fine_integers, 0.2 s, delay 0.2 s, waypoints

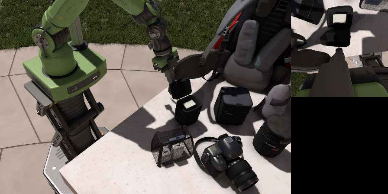R 425 262 153, 31 14 -94, -5 -98 -17, 0. Camera 804 -329 768, -45 52 -72, 73 68 4
42503,26170,15299,-29421,1201,-4686,0

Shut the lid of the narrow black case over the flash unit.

43288,25893,15630,-29363,1191,-4706,0
